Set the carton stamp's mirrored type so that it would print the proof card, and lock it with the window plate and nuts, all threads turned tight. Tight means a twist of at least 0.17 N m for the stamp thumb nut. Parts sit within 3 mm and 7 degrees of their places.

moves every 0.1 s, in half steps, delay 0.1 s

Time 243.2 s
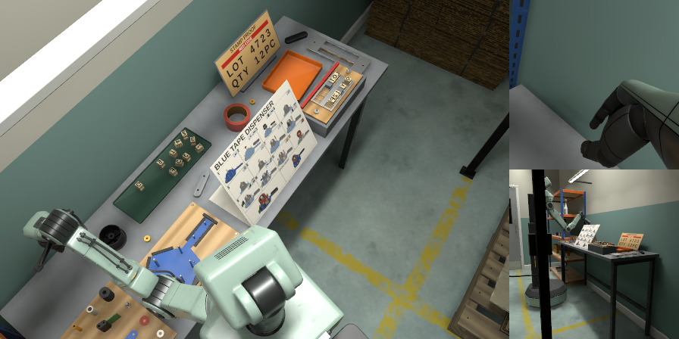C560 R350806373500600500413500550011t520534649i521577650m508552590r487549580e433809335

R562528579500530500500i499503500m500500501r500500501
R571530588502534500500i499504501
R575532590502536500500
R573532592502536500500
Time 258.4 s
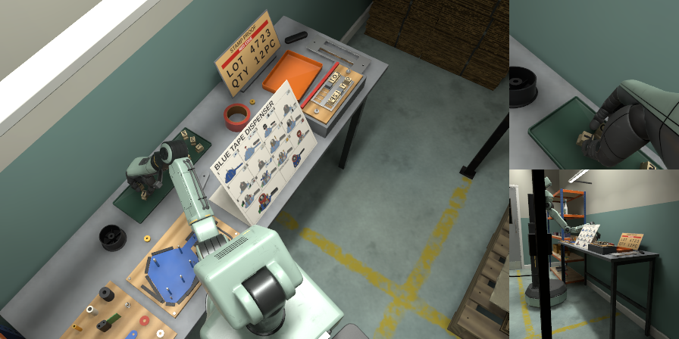C560 R397846437490598482406497535010t519536649i521577650m508552586r487548578e466810365

R532478564513532493500m500500503
R545484587519546490500r500500501
R550488602522552486500
R551492606522554484500m500501500
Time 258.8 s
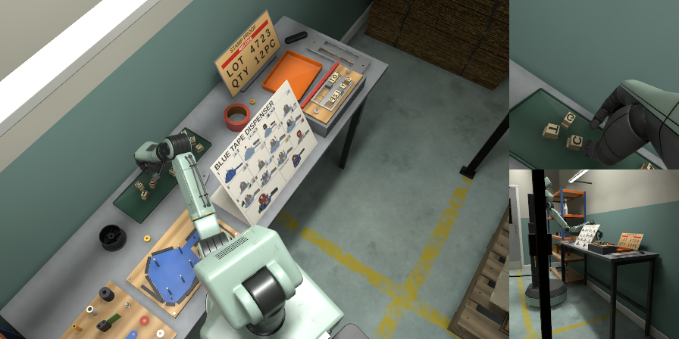C560 R405841454493600495419497559010t519535649i521577650m508552589r487548580e467809366

R549494608520554480500
R549496608518554478500
R544500601516550480500
R537508588514544481500
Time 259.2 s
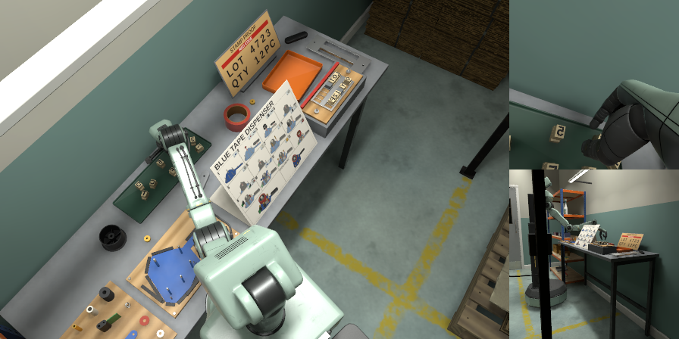C560 R416841478508599507449498586011t519535649i521577650m508553589r487548580e464803372

R526516559510530485500
R513522530507516491500
R505516511
R500508500
